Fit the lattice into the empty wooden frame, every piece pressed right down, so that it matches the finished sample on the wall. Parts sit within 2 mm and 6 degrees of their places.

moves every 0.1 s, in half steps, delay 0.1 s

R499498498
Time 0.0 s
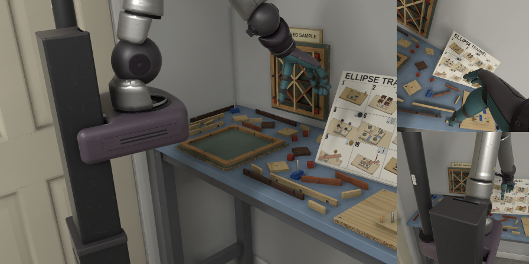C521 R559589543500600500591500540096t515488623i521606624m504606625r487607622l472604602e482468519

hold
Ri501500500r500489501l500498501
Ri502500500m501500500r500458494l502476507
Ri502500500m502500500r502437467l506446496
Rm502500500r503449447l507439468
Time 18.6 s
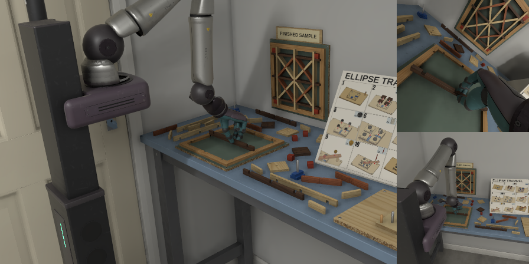C521 R519650625505600504583494556002t515538624i522554625m509555624r490543556l478542551e500512609

R497520499i498482492m495484491
R497518499
R498516497
Ri496484493m495483491
hold
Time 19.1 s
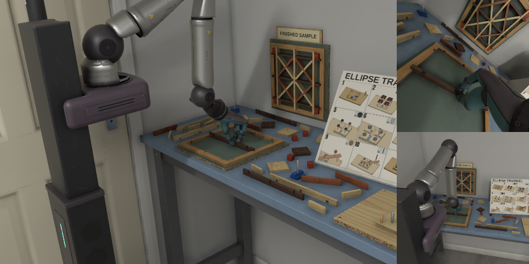C521 R519652625505600504583494556001t515538624i525554625m509555624r490543556l478542551e501515610

hold
Rt507532484i499482491m496484491
hold
R498506497i500481491
R498500497i502480491m498485493
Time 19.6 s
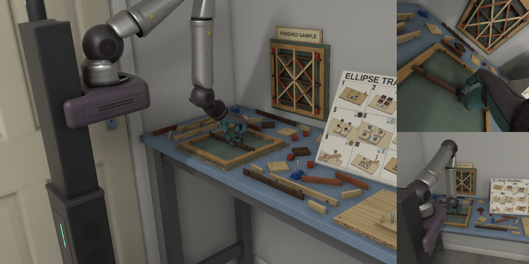C521 R519652625505600504583494556002t514538624i517554625m507555623r490543556l478542551e501515610

R498498497t503517494i501488496m499492497
R496498501502500499500t499500500i496499499m501499500
Rt499498500i495502499m503501499
Rt499496500i496504500m501504499
Ri498503500
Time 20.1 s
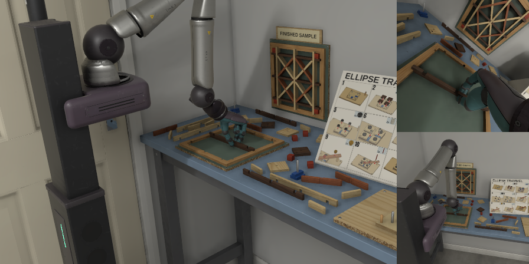C521 R519652625505600505583493556006t514535624i518556625m506557624r490543556l478542551e501515610

Rt500497500i499503500
Ri500503500r500499502l500499501
Ri500502500
hold
Rl500500501
hold
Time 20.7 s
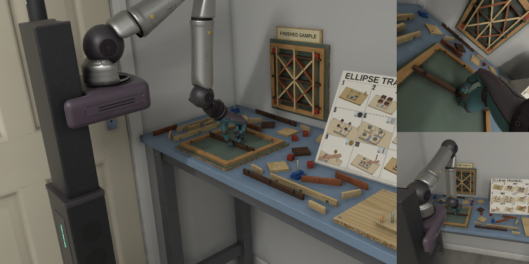C521 R518652625505600505583493556012t514532624i518558625m507560624r490542558l478541552e501515610

hold
R499490498
R498474497
R501452504t501500500i506503500m500501501r500498508l501498507
R504436517502502499500
R514432543502502496500t501497500i503507500m500505501
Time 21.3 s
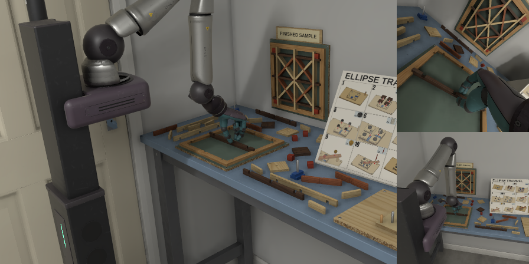C521 R519647625505600505583493556013t514532624i521559625m507561625r490540562l478540556e499511609

R525444574504502495500i502505501
R535462601504502492500
R541478617506502491500
R543488620506502491500
R543492620506502491500
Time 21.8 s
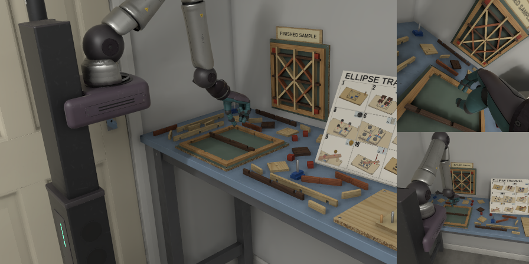C521 R525638643510599508583488554021t515529624i524565626m507565625r490540566l479539559e490503615

R543496620505502489500
R541498621507502488500
R542498623507502488500
R543498620507502488500
R543498620505502489500t500502500i499497500m499499500
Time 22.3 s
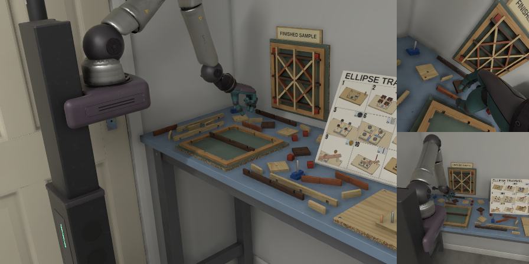C521 R535637669517598511583480552021t515529624i524565626m507565625r490540566l479539559e484508628

R543498620505502489500t501511497i499493498m499494498r500501498l500500499
R543500620506502491500t500504499i499497499m500498499r500501500l501500500
R545502619508502490500t501512497i499494498m500494498r500501498l500500498
R542508611506500491500t500498501i500500501m500500501r500500501l500500501
R539516599506500491500t501507498i500496499m500496499r500500499l500500499
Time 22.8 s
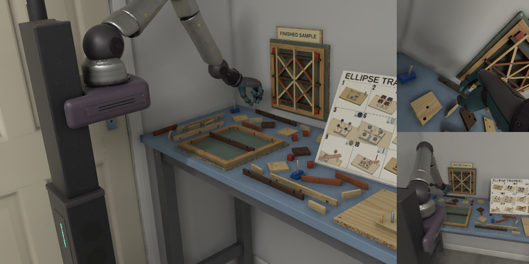C521 R545638694523596515582473550006t516539622i523559624m506560624r490541565l479539558e478518641

R533524576504500492500t499493502i501503501m500503501r500499502l500500501
R525532548m500501501r500500501
R518532527
R509528511t500497501
R507518503
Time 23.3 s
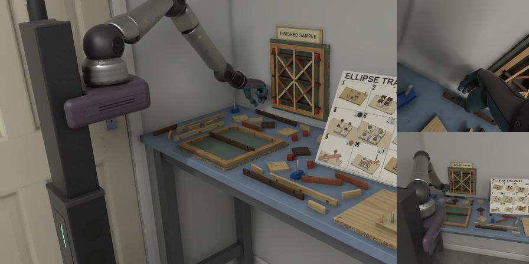C521 R551644708527595517581469550013t515533624i524561625m506561625r490540566l478539559e474532649

hold
hold
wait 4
R501496494
hold
hold
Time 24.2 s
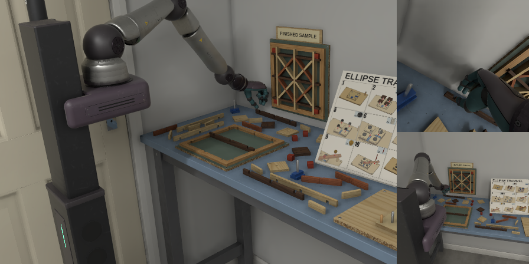C521 R552646708527595517581468550014t515532624i524561625m506561625r490540566l478539559e475535650

hold
hold
R497510502
R496522505500502500500
R499534506
R503534505
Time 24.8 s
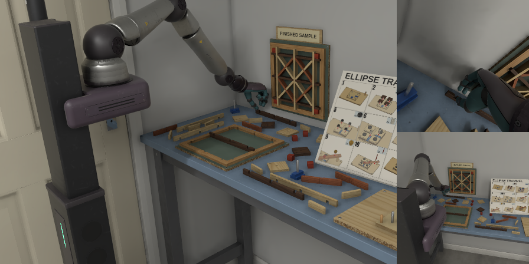C521 R551648708527595517581468549014t515532624i524561625m506561625r490540566l478539559e474536650

R506530501
R506520501
R504512499
R502504499
hold
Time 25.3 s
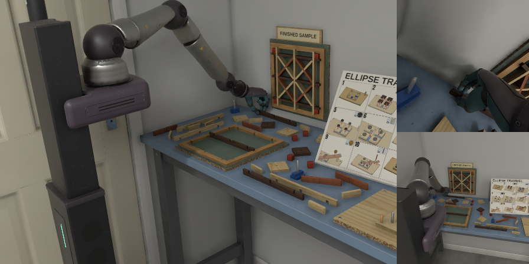C521 R552653709527595517581468549014t515532624i524561625m506561625r490540566l478539559e474543652

Rt500505500i500496500m500495500
hold
Ri500495500m500495500
Rt500504500i500495500m500495500
Rt500499500i500495500m500499500
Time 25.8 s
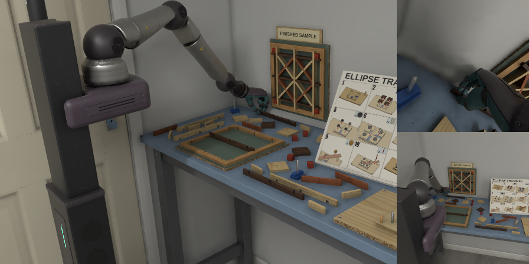C521 R552653709527595516581468549006t515536624i524557625m506557626r490540566l478539559e474543652

Rm500501500
Rt501506498i499499499m500498498
Rt501511497i499499499m500496498r500500497l501500497
hold
Rt501507498i499497499r500500497
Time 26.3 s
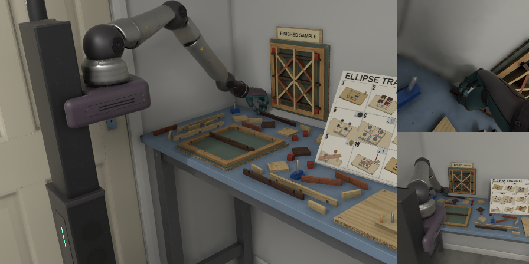C521 R552653709527595516581468549003t515537624i524556626m506556625r490540564l479539558e474543652

Ri499496498r500500497l500500498
Rl500500498
Rr500500497l500501498
R496498501498500501500
R491498504498500504500t500507498i500497499r500501498l500501498
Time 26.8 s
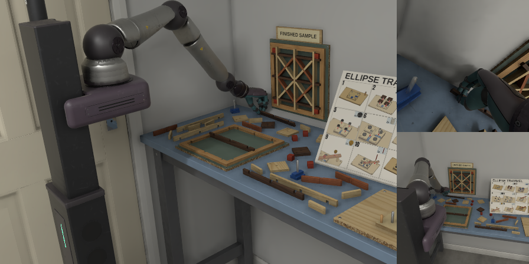C521 R552653709527595516581468549003t515537624i523555625m506555625r491540560l479540554e474543652

R485498510496500505500
R480498513497500507500
R476498518496500508500r499501498l500501499
R473498520494500509500
R469498523492500510500
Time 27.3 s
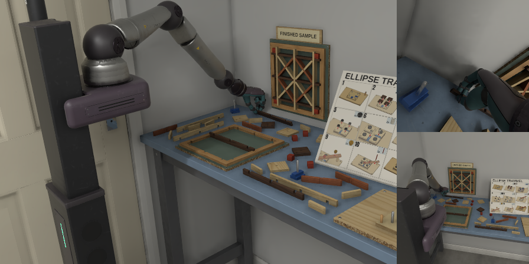C521 R549653712523596514583473550003t515537624i524555625m506555625r490542558l478541552e470543654

R469498523493500512500
R470498520495500511500
R473498518496500508500
R480498513497500507500
R485498510498500504500
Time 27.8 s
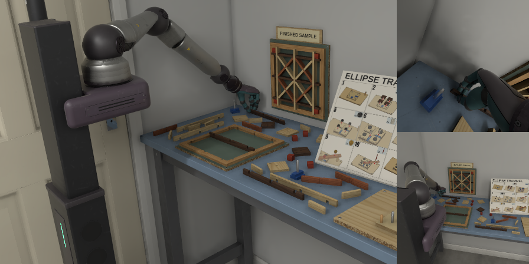C521 R543653717516598509584481551003t515537624i524555625m506555625r490542557l478541552e458548660

R490498507498500504500
R492498503
hold
hold
hold
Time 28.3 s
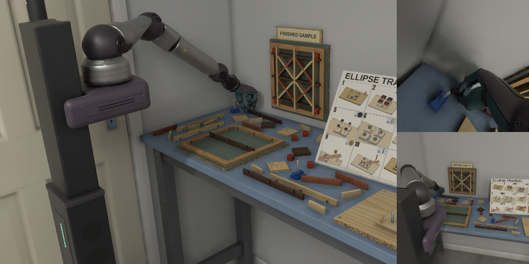C521 R541653719514599508584484551003t515537624i524555625m506555625r490542557l478541552e452552662

hold
R503498498493500512500
R504498499487500523500
R503498498487500523500
Rt501505499i499498500
Rt500502500i500499500m500499500
